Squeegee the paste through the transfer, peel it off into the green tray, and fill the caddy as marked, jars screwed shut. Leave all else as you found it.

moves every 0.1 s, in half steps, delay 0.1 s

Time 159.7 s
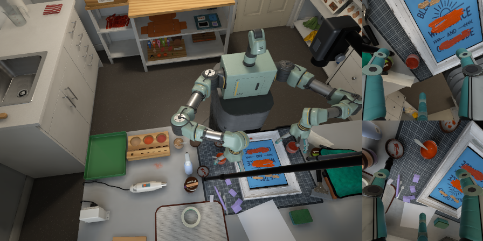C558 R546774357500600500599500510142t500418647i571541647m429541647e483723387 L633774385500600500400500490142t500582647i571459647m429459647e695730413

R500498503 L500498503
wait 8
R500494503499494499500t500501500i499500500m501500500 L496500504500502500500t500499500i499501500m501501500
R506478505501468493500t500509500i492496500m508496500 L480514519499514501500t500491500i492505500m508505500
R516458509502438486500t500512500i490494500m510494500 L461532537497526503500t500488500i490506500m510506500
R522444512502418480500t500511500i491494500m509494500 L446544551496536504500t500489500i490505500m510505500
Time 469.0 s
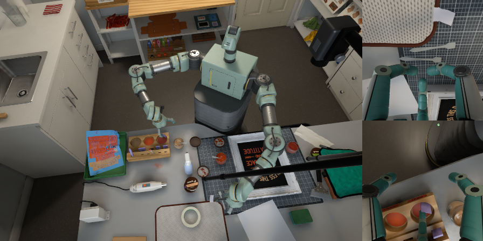C558 R450806433511597520574505433119t500433647i558534647m442534647e417734484 L547812312500600501442500581020t500518633i516491632m484491632e595740363

R506502508493500502500
R502500504
hold
hold
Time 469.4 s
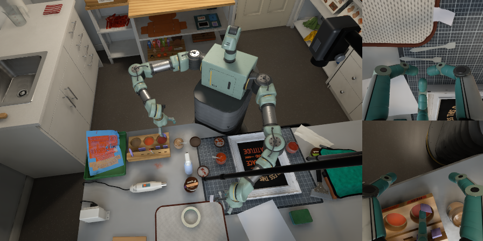C558 R451806434510598516574504433119t500433647i558534647m442534647e416735487 L547812312500600501442500581020t500518633i516491632m484491632e595740363

hold
hold
R503498497499502501500t500508500i493496500m506497500
R501500493497506503500t500512500i490494500m509495500
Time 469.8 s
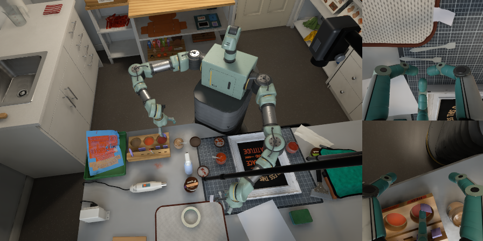C558 R451806434510598516574504433118t500433647i558534647m442533647e416735487 L547812312500600501442500581020t500518633i516491632m484491632e594740363

R501502490496508504500i490494500m509495500
R501502490496508504500t500506500i490494500m509495500
R501502490496508504500t500504500i490494500m510494500
R501500490496508504500t500504500i490494500m510494500
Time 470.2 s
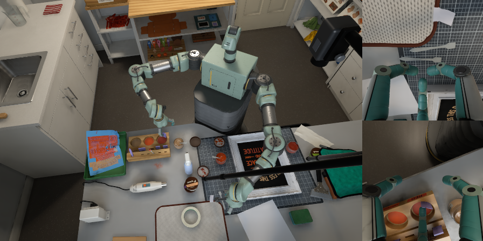C558 R451807432508599514571504429092t500445647i546526647m453527647e416736486 L547812312500600501442500581020t500518633i516491632m484491632e595740363

R499502489496508504500t500506500i490494500m510494500
R501500490496508504500t500508500i489494500m510494500
R501502490497508503500t500510500i489494500m511494500
R501500490497508503500t500512500i489494500m511494500
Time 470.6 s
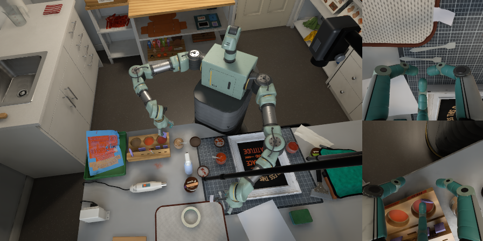C558 R451808429506599511567504426068t500453647i533519647m465520647e416736485 L547812312500600501442500581020t500518633i516491632m484491632e595740363

R501502490494508503500t500512500i489494500m511494500
R501500490494506503500t500512500i489494500m511493500
R501502490494506503500t500513500i495497500m505497500
R501502490496508504500t500513500i496498500m500500499
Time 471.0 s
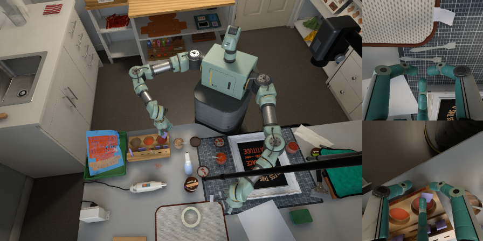C558 R450808427505600509563503423038t500468647i521512647m478513647e416737485 L547812312500600501442500581020t500518633i516491632m484491632e595740363

R501502490496508504500t500504498i493496497m508496497
R501500490497508503500t500509496i485491493m518490493
R501500490496508502500t500508496i485491493m518490493
R498500490494508503500t500500501i505503502m497502502
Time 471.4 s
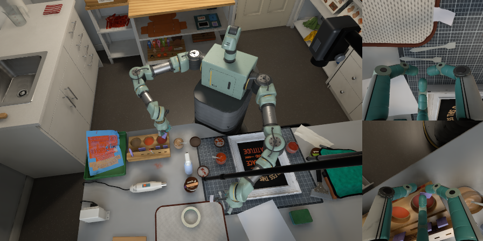C558 R450809425503600506559503420014t500480644i510506643m489506643e417738483 L547812312500600501442500581020t500518633i516491632m484491632e595740363

R498502490494508503500t500500501i503502502m497501502
R500502492496508504500t500497503i510506505m490506505
R501502490497508503500
R501500490496508502500i505503502m495503502
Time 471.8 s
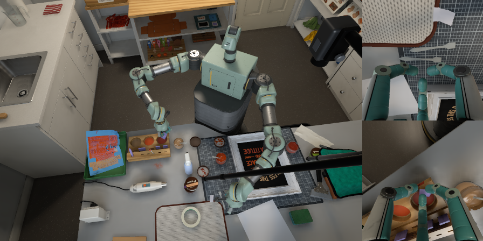C558 R450810423502600503555502417020t500480646i514508646m485508646e417739483 L547812312500600501442500581020t500518633i516491632m484491632e595740363

R501500490494508503500
R501500490494508503500
R503500494
hold
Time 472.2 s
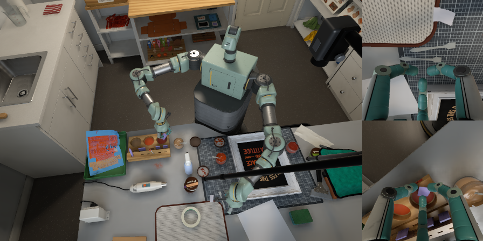C558 R450810421500600501551500414025t500479647i518510647m482510647e417739482 L547812312500600501442500581020t500518633i516491632m484491632e595740363

hold
hold
hold
hold
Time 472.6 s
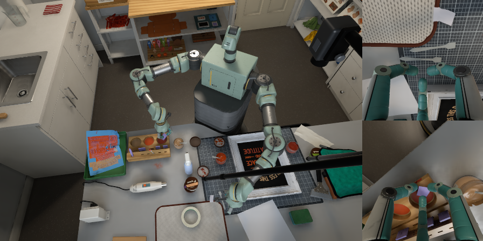C558 R450810420500600500550500414026t500479647i518510647m482510647e417740482 L547812312500600501442500581020t500518633i516491632m484491632e595740363

hold
hold
hold
hold
